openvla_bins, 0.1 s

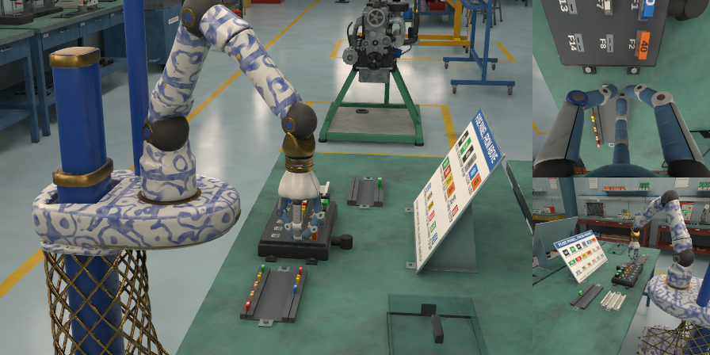R 72 122 1617, 2 94 33, 78 19 -59, 12, tips 0 -15 146, 12 7 146, -12 7 146. Base. Camera 705, -1 -95 -32

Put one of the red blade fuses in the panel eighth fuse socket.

128 135 116 128 128 128 26 128 128 128 128 128 128 128 128 128 128 128 128
